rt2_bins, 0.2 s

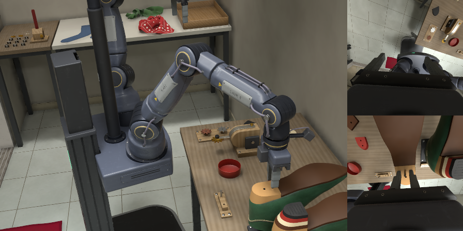R 290 -655 219, -1 1 -100, -22 -98 -1, 22. L 340 163 465, 0 0 -100, 0 -100 0, 110. Base. Camera -251 -1455 990, 27 82 -50, 94 -35 -7

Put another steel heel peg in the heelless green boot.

0 128 129 143 128 128 128 205 128 128 128 128 128 128 0 128 128 128
